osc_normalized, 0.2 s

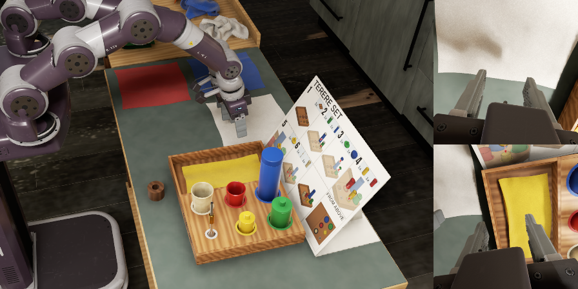R 606 -167 161, 18 1 -98, 3 -100 0, 56. L 618 21 67, 11 0 -99, -2 -100 0, 56. Base. Camera 226 -1248 1158, 21 70 -68, 96 -26 2

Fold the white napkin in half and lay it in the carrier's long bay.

[0.000, 0.000, 0.000, 0.000, 0.000, 0.000, -0.19, 0.007, 0.011, -0.066, 0.000, 0.000, 0.000, -0.19, 0.000, 0.000, 0.000]
